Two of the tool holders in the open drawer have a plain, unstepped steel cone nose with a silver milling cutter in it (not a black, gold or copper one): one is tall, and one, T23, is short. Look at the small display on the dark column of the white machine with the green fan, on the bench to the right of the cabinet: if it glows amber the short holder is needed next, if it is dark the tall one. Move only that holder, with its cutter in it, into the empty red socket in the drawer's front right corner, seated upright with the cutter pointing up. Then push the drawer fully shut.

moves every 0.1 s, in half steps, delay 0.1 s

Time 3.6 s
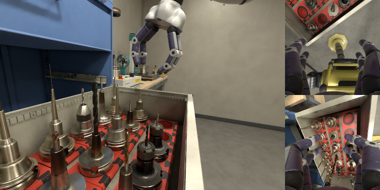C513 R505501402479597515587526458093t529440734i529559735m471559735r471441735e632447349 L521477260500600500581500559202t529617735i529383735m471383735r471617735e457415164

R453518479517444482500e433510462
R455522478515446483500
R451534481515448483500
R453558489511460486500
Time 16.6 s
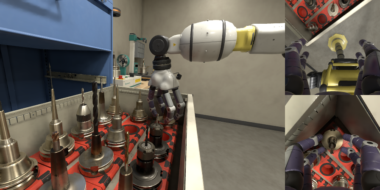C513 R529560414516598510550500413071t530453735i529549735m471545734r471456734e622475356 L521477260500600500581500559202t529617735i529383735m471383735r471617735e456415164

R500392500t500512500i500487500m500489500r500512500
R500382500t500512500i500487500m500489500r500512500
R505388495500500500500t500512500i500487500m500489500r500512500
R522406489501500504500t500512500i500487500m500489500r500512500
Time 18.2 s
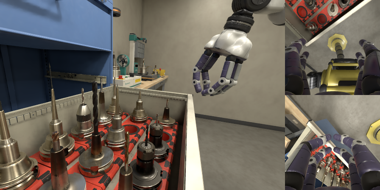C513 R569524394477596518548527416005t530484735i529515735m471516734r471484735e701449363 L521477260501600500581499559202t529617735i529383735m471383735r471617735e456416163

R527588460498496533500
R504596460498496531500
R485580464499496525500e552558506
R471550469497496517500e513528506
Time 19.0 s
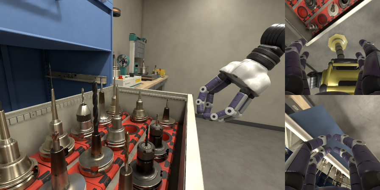C513 R566545382451585519541541418005t530484735i529516735m471516734r471484735e725466365 L521477260500600500581500559202t529617735i529383735m471383735r471617735e456415164

hold
R498502500
R493500504
R487496507
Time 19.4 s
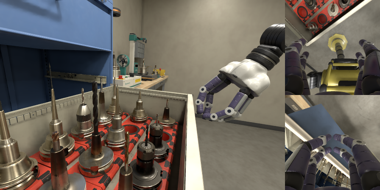C513 R566546382451585518541540418005t530484735i529516735m471516734r471484735e725466365 L521477260500600500581500559202t529617735i529383735m471383735r471617735e456415164

R482494510
R480494510
R477498509500500502500
R469498510503500504500r500494502
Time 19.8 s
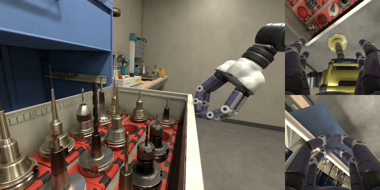C513 R563544384451585518540540418005t530484735i529516735m471516734r471491732e722465366 L522477260500600500581500559202t529617735i529383735m471383735r471617735e456415164

R456500513503498505500r500489504
R440502516504498507500r500484506
R423506521504500507500r500477510e443494513 L496502501
R407508525504500509500m500494498r500468513e429492514 L496502503
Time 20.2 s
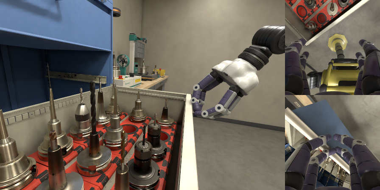C513 R558544387446582519538544419005t530484735i529516735m471523737r471506724e720467367 L522477260500600500581500559202t529617735i529383735m471383735r471617735e456415164

R389508528506500511500r500461516e416494517
R378512532506500511500m500491497r500453519e404498519
R368510534506502511500r500448520
R364510535506504511500r500443521
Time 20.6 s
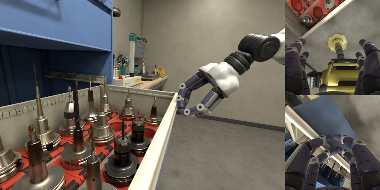C513 R540544393436575520534550421005t530484735i529516735m471525738r471508722e712469370 L522477260500600500581500559202t529617735i529383735m471383735r471617735e456415164

R366508535509504513500r500439520 L494502501
R370506536509506513500r500438518e392506511
R377504539509506515500r500439516e395504506 L496502501
R384500541509506516500r500442513e405512505
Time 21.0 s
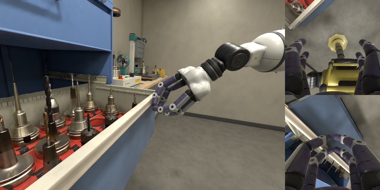C513 R515546399429567522530557423005t530484735i529516735m471518735r471491732e694473374 L521477259500600500581500559202t529617735i529383735m471383735r471617735e457415163

R389498545508508519500m500498500r500447510e413526505 L498502500
R388500543506508519500e413532503
R388500543506506519500r500466505e417542502
R390500540508504521500r500474504e416548500
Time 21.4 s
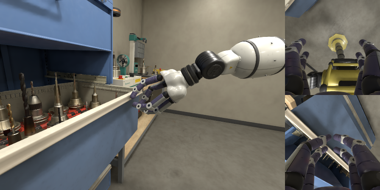C513 R493546407421557525521563425005t530484735i529516735m471516735r471465740e676477375 L521477260500600500581500559202t529617735i529383735m471383735r471617735e456415164

R392500542508504521500r500481503 L500500502
R394500539508504521500r500487502
R395508537508504519500r500513498e411566491
R401504534508504519500r500532494
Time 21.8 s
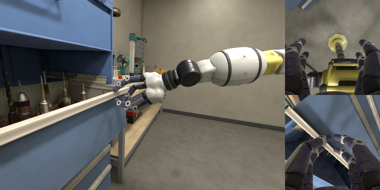C513 R470546415415545528513568428006t530484735i529516735m471516735r471448743e658487374 L521477260500600500581500559202t529617735i529383735m471383735r471617735e457415164

R407502533508504519500r500535492
R412508532507502517500r500532491
R412512530505504515500r500531490
R414512527504506511500m500492500r500532489e417564470
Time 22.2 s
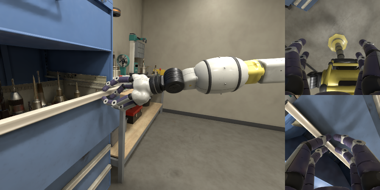C513 R454544422409532528505573431006t530484735i529516735m471524735r471468739e643496370 L522477260500600500581500559202t529617735i529383735m471383735r471617735e456415164

R421512524504508509500m500489499r500532488e420564469 L496502501
R430510518504508507500m500488499r500535486e431560469
R443514509501510504500m500484497r500533486
R458510502500508502500m500483496r500536485 L498498500
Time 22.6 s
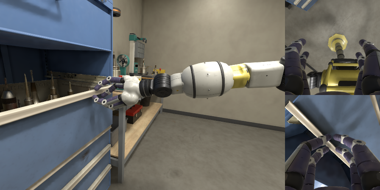C513 R441544427408525529500575433005t530485735i529516735m471525737r471473738e630500365 L521477260500600500581500559202t529617735i529383735m471383735r471617735e456415164

R473512497m500481495r500536484
Rm500480493r500538483
Rm500479492r500539482
Rm500478491r500541481
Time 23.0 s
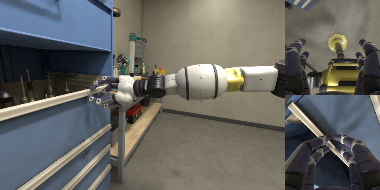C513 R437544428408524532497576435005t530485735i529516735m471524739r471474738e623505362 L521477260500600500581500559202t529617735i529383735m471383735r471617735e456415164

R500512492m500476490r500542480
R498516492494498501500m500475488r500544479
R496520493492500502500m500473487r500545478
R495522493492500502500m500472486r500547477
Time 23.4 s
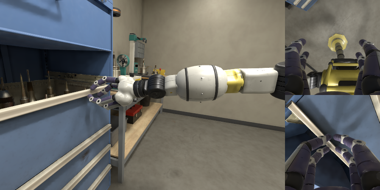C513 R436544428408523532496576435005t530485735i529516735m471525739r471475737e623506362 L522477260500600500581500559202t529617735i529383735m471383735r471617735e456415164

R493522493m500470485r500548476
R498502500500500500500m500468485r500549475
R500502500m500466484r500550474
Rm500463483r500550474 L500500502
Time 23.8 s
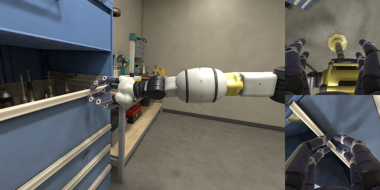C513 R436543429408522533496577437005t530485735i529516735m471527738r471478737e624510362 L521477260500600500581500559202t529617735i529383735m471383735r471617735e456415164

Rm500461481r500550473
R499508494m500459480r500550472
R499508494494500499500m500457479
R502508491t500492500i500508500m500462479r500543474 L498500500
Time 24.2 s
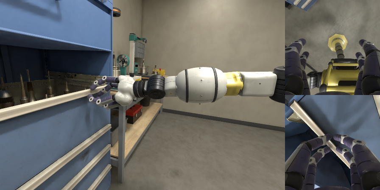C513 R436543429408522533496577437005t530485735i529516735m471527738r471479736e624509362 L522477260500600500581500559202t529617735i529383735m471383735r471617735e456415164

R520504486t500480500i500520500m500474481r500530479
R544500477t500479500i500521500m500480483r500523481
R583490465m500483485r500521483e610534552
R606478467t500495500m500517506r500481506 L504500499
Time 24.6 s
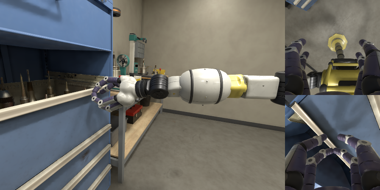C513 R442543426409523534496577436044t530464735i529534735m471513725r471493724e629513365 L521477260501600500581499559202t529617735i529383735m471383735r471617735e456416164

R609476462m500521509r500473510
R598478460m500522509r500472511e619502534
R577482468m500512504 L500500500
R553490479m500505502
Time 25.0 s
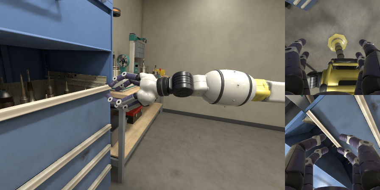C513 R464537419409523534495576435050t530462735i529538735m471535733r471466733e656520374 L521477259501600500581499559202t529617735i529383735m471383735r471617735e456416163

R523500491
R505500497 L498500500
hold
hold
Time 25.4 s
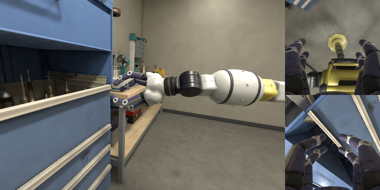C513 R469537417408523533496576435050t530462735i529538735m471538735r471463734e663520376 L521477260500600500581500559202t529617735i529383735m471383735r471617735e456416164

hold
L500500500
R500502500
hold
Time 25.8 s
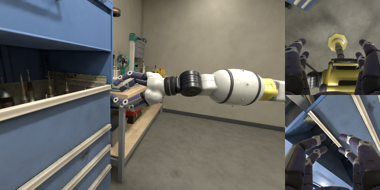C513 R469537417408523532496576435050t530462735i529538735m471538735r471463734e664519376 L521477260500600500581500559202t529617735i529383735m471383735r471617735e456416164

R500502500
hold
hold
hold
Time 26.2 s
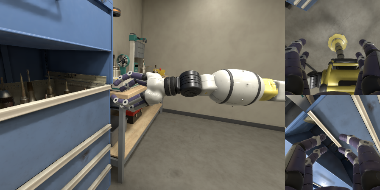C513 R469537417408523532496576435050t530462735i529538735m471538735r471463734e664519376 L521477260500600500581500559202t529617735i529383735m471383735r471617735e456416164

hold
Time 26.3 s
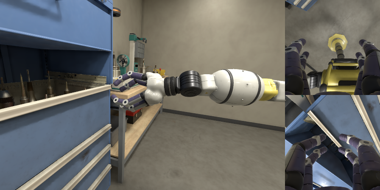C513 R469537417408523532496576435050t530462735i529538735m471538735r471463734e664519376 L521477260500600500581500559202t529617735i529383735m471383735r471617735e456416164

hold
hold
hold
hold
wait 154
done
